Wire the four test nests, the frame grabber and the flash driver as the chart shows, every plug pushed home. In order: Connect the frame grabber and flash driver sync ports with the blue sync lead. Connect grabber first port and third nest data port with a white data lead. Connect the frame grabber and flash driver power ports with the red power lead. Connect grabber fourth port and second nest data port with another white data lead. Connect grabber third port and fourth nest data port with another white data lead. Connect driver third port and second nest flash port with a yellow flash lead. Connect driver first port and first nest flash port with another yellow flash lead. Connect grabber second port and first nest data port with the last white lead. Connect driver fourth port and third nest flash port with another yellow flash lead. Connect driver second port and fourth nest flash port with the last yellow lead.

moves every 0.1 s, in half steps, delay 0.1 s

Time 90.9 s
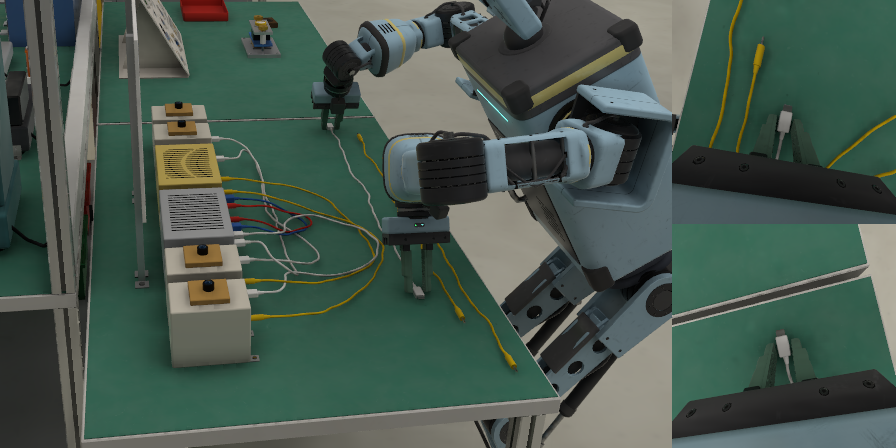C527 R507720809491590542598500520022e580655818 L547721614508591459402500481022e548642565

hold
R500504500499500498478 L499502498500500500478
hold
R497504499500500500500
L497502499
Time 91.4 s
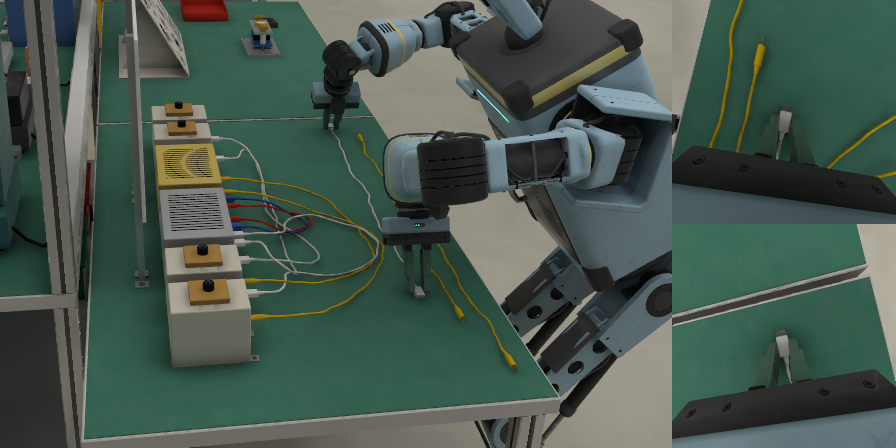C527 R507720809492590542598500520015e580655818 L547721613508591459402500481015e548642565

R498492497500498500500 L497494499
R496470489500494500500 L496480498
R494448469500486500500 L490466490500506500500
R488438440500474500500 L479458480500514500500
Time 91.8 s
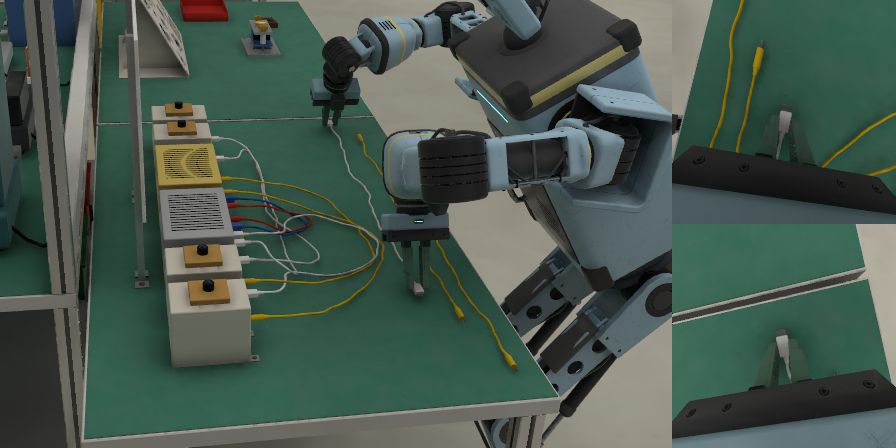C527 R506714805489590541597500525015e580655818 L546717613508591458402500483015e550639563

R484442417500468500500 L470456471500520500500
R483454403500468500500 L461456465500522500500
R482472397500470500500 L459462461500524500500
R483488394499474498500e429466481 L460470463500526500500
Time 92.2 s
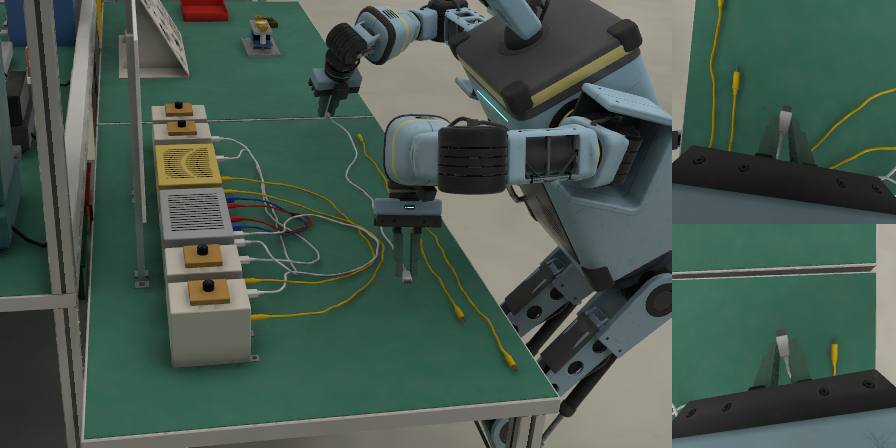C527 R503704785480590538588500547015e571651816 L538708605501591458400500499015e556633557

R482496393499476498500e418464474 L461478465500528500500
R481498391498476501500e415464466 L463486468500528500500
R483500392498478501500 L466494469499526498500
R482496390500478500500e413466449 L466494469498526501500
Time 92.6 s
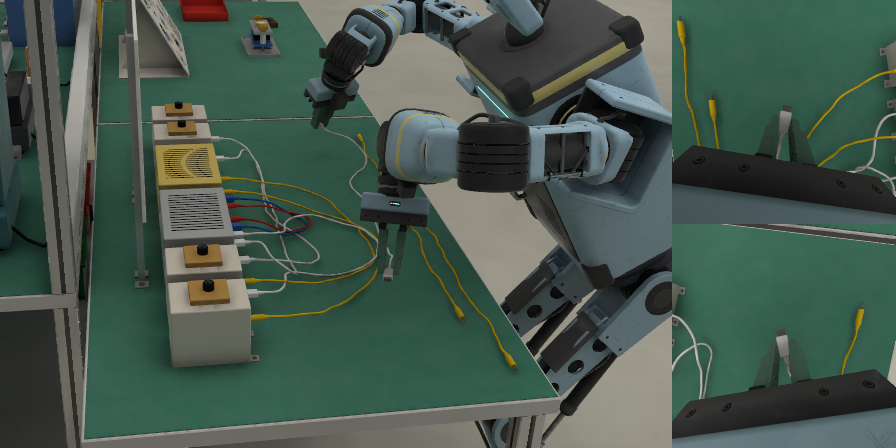C527 R499704762473590533579500562015e553643809 L530704598492591459402501519015e561630552

R483498392500476500500e412468440 L467498471500526500500
R482494393500478500500e418470434 L467496471500526500500
R482496390497478499500e422474430 L465496472500526500500
R483500392499476498500e427480422 L469500470500526500500
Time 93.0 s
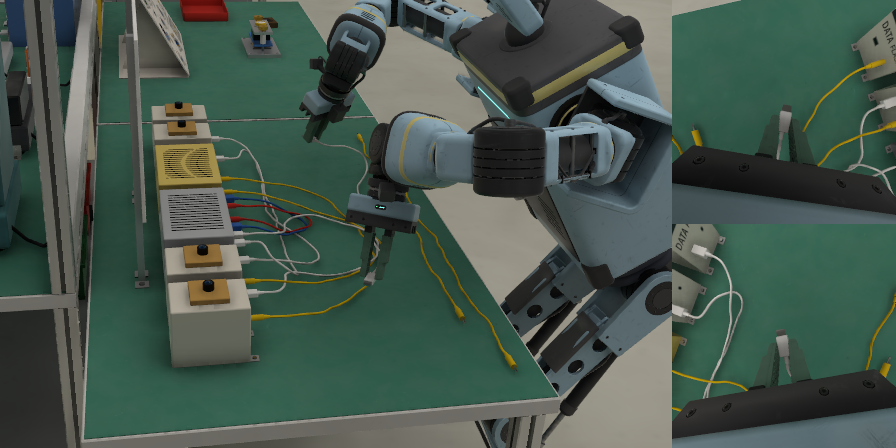C527 R495703738469590529567500574015e534637795 L522704592485591461408501538015e566631548

R481496391498476501500e433482416 L464494470501528502500
R482498390500478500500e438484413 L467500471500526500500
R482496390500478500500 L465496472500526500500
R482498390500476500500 L467498471500526500500
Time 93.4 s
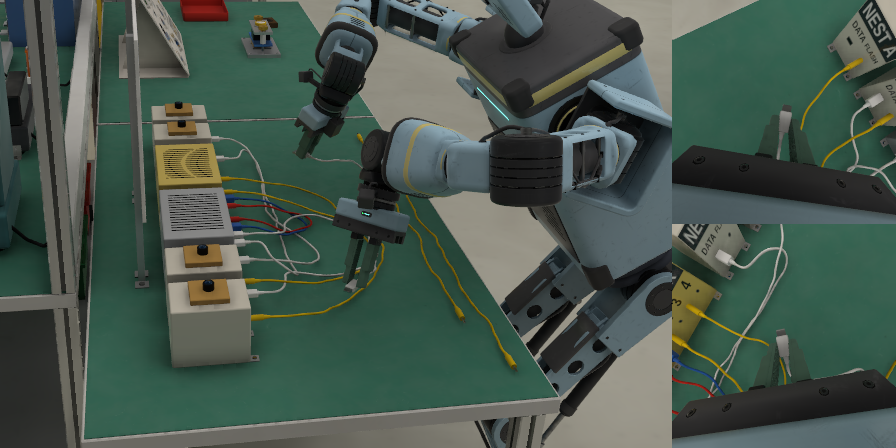C527 R491703714464590523553499585015e521633776 L515703585477591465417500556015e571632544

R482498393498476501500 L466496469500526500500
R482498390498478501500 L467498471500528500500
R483498392498478501500e473496409 L467498471500528500500e517500490
R483498392500478500500e477496409 L467500471500526500500e517500490
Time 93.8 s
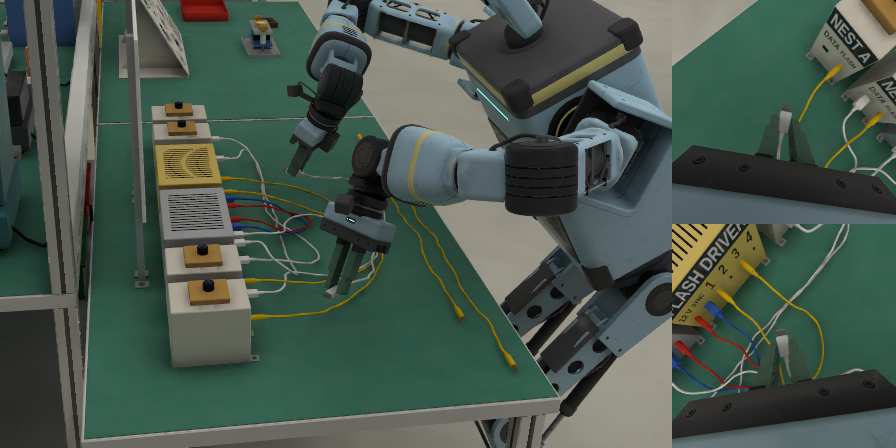C527 R488702690461591516538500592015e513633756 L507703579470591470430500572015e576632541

R483498392500478500500e483500411 L467498471500526500500e516502491
R482500390498478501500 L467498471500526500500
R482498390498476501500 L467498471500526500500
R483498392500476500500 L468498472500526500500
